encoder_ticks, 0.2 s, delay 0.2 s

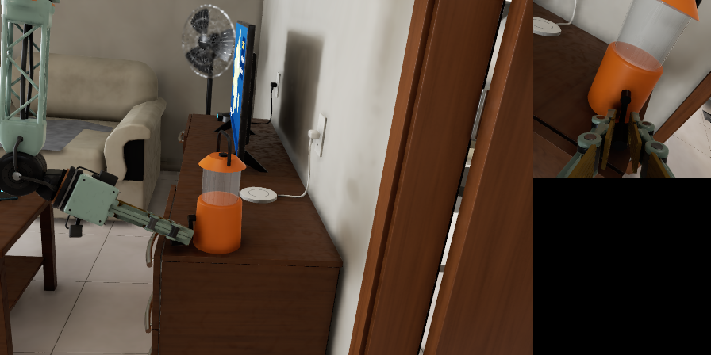R joints -72 76 113 59 -70 -9, 521 632 38, 89 15 -42, 28 -92 28, 21. Torso joints 166. Camera 575 -318 505, 12 94 -32, 99 -10 10
1229,2909,3338,2721,1257,1944,21,166

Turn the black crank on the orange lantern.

1196,2940,3248,2924,1211,1514,16,166
